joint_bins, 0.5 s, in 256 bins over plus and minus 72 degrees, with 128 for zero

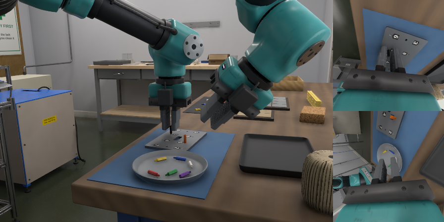R joints -7 51 71 26 65 138, 707 -92 95, -13 67 -73, 57 -55 -61, 14. L joints -15 66 56 -21 65 45, 803 76 33, 0 0 -100, 34 -94 0, 13. Camera 249 -349 224, 77 60 -22, 62 -79 -2

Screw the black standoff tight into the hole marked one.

128 128 128 128 128 128 37 128 128 128 128 128 230 35
